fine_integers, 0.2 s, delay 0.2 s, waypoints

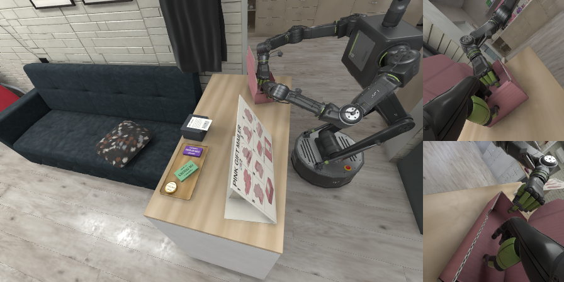R 568 -37 18, 15 1 -99, -7 100 0, 25, tips 16 19 125, 15 73 126, 6 43 74, -10 40 66, -21 39 59. L 563 93 50, 15 -36 -92, -2 93 -37, 0, tips 14 -37 122, 16 -56 124, 7 -45 63, -10 -43 56, -22 -42 51. Base. Camera 768 1011 761, 12 -65 -75, -99 -2 -13
56787,-3702,1831,-1075,29913,94,2467,1610,1855,12483,1473,7327,12577,645,4317,7413,-952,4020,6572,-2099,3909,5922,56291,9306,5016,-783,29444,-5569,0,1437,-3735,12208,1621,-5611,12390,662,-4523,6288,-1017,-4301,5592,-2181,-4185,5100,0,0,0

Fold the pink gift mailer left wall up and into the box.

56736,-3949,409,-1083,30030,358,2741,1599,1734,12495,1418,7598,12635,641,4318,7424,-956,4028,6529,-2176,4000,5902,56386,9043,4655,-1063,29959,-1372,10,1880,-5621,11518,1985,-3686,11489,658,-4535,6296,-1039,-4341,5635,-2133,-4099,5164,3,3,-2
